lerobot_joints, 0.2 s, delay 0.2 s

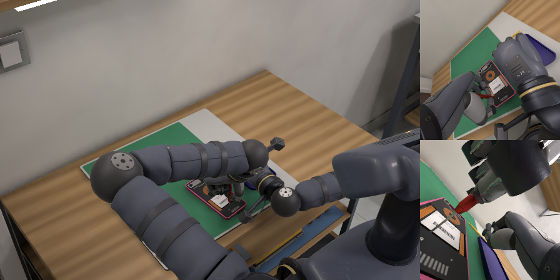R joints 65 24 -94 108 -24 -78 79, 597 5 835, 77 -5 -64, 62 31 72, 0, tips 35 65 102, 21 42 64, 5 40 64, -10 38 59, -22 38 55. L joints 109 29 -109 119 73 -82 109, 467 80 857, -16 -4 -99, -94 -30 16, 0, tips 18 -37 106, 18 -57 108, 6 -45 62, -10 -43 56, -22 -42 51. Torso joints 560. Base. Camera -283 470 1796, 69 -31 -66, -39 -92 2
{"right_j1.pos": 64.6, "right_j2.pos": 23.6, "right_j3.pos": -93.7, "right_j4.pos": 108.2, "right_j5.pos": -23.5, "right_j6.pos": -77.9, "right_j7.pos": 79.4, "right_grip.pos": 0, "right_thumb_x.pos": 34.8, "right_thumb_y.pos": 65.2, "right_thumb_z.pos": 101.9, "right_index_x.pos": 20.7, "right_index_y.pos": 41.7, "right_index_z.pos": 63.9, "right_middle_x.pos": 5.4, "right_middle_y.pos": 40.0, "right_middle_z.pos": 64.2, "right_ring_x.pos": -9.9, "right_ring_y.pos": 38.0, "right_ring_z.pos": 59.0, "right_little_x.pos": -22.1, "right_little_y.pos": 37.8, "right_little_z.pos": 54.9, "left_j1.pos": 108.9, "left_j2.pos": 28.6, "left_j3.pos": -109.3, "left_j4.pos": 119.0, "left_j5.pos": 73.2, "left_j6.pos": -82.2, "left_j7.pos": 109.3, "left_grip.pos": 0, "left_thumb_x.pos": 17.9, "left_thumb_y.pos": -36.8, "left_thumb_z.pos": 106.5, "left_index_x.pos": 18.4, "left_index_y.pos": -57.1, "left_index_z.pos": 108.1, "left_middle_x.pos": 6.3, "left_middle_y.pos": -45.3, "left_middle_z.pos": 62.5, "left_ring_x.pos": -9.9, "left_ring_y.pos": -42.8, "left_ring_z.pos": 56.4, "left_little_x.pos": -21.6, "left_little_y.pos": -41.5, "left_little_z.pos": 51.3, "t1.pos": 560.1, "forward.pos": 0.0, "left.pos": 0.0, "turn_left.pos": 0.0}

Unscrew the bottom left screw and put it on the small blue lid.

{"right_j1.pos": 64.5, "right_j2.pos": 23.6, "right_j3.pos": -93.7, "right_j4.pos": 108.2, "right_j5.pos": -23.6, "right_j6.pos": -77.9, "right_j7.pos": 79.4, "right_grip.pos": 0, "right_thumb_x.pos": 34.3, "right_thumb_y.pos": 65.5, "right_thumb_z.pos": 101.7, "right_index_x.pos": 20.6, "right_index_y.pos": 41.7, "right_index_z.pos": 64.5, "right_middle_x.pos": 5.4, "right_middle_y.pos": 39.7, "right_middle_z.pos": 64.3, "right_ring_x.pos": -9.9, "right_ring_y.pos": 38.0, "right_ring_z.pos": 58.9, "right_little_x.pos": -21.8, "right_little_y.pos": 37.4, "right_little_z.pos": 55.0, "left_j1.pos": 107.7, "left_j2.pos": 38.6, "left_j3.pos": -109.3, "left_j4.pos": 119.8, "left_j5.pos": 73.6, "left_j6.pos": -60.3, "left_j7.pos": 59.0, "left_grip.pos": 0, "left_thumb_x.pos": 19.0, "left_thumb_y.pos": -43.7, "left_thumb_z.pos": 103.2, "left_index_x.pos": 19.6, "left_index_y.pos": -52.0, "left_index_z.pos": 105.5, "left_middle_x.pos": 6.4, "left_middle_y.pos": -45.2, "left_middle_z.pos": 62.3, "left_ring_x.pos": -10.0, "left_ring_y.pos": -42.9, "left_ring_z.pos": 56.5, "left_little_x.pos": -21.3, "left_little_y.pos": -41.6, "left_little_z.pos": 51.4, "t1.pos": 560.3, "forward.pos": 0.0, "left.pos": 0.0, "turn_left.pos": 0.0}
